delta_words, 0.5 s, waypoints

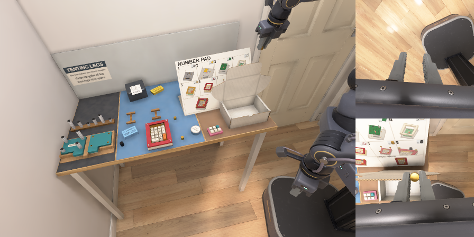R 343 390 802, -8 94 33, 97 0 25, 14. L 328 615 252, 0 100 0, 63 0 78, 27. Base. Camera 1590, -7 71 70, 100 10 0

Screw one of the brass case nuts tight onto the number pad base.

R left 1 tipaway 0 close 7 L right 0 B502602482
